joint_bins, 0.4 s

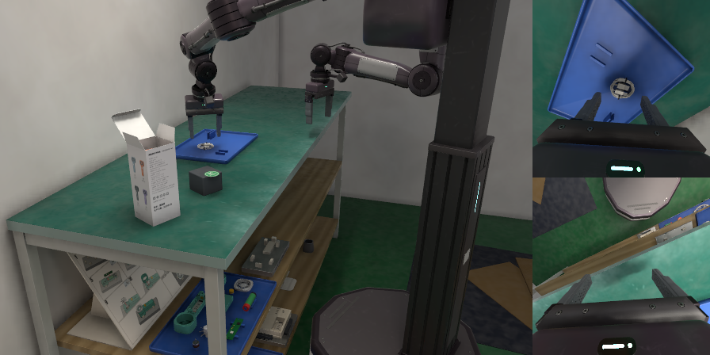R joints -6 -6 0 107 -30 -102 28, 410 -167 61, 0 0 -100, 0 100 0, 110. L joints 66 32 -85 62 -61 -11 75, 597 192 53, 15 -14 -98, 64 77 -1, 72. Torso joints 820. Base. Camera -417 1181 473, 57 -73 -38, -79 -62 0

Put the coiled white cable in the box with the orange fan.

128 128 128 128 128 128 128 255 122 123 126 118 137 128 122 166 128 128 128 128
